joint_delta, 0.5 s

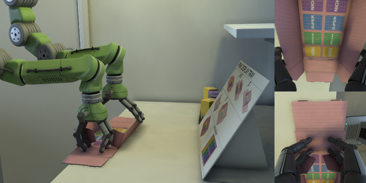R joints -8 -10 59 43 143 112 -26, 506 -133 18, 1 0 -100, -100 3 -1, 42, tips 19 -30 146, 18 28 146, -18 29 146, -18 -32 147. L joints -18 2 46 49 42 -122 58, 521 58 43, -1 0 -100, -100 2 1, 126, tips 18 101 127, 18 -100 130, -18 -99 130, -18 103 128. Torso joints 753. Base. Camera 868 -1043 405, -23 95 -21, 97 23 -2

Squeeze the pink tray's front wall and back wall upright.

R500504490494503492502502i500502501m500503501r500500501 L497472525517510482514500t500493505i500507505m500506505r500489507 B500500500
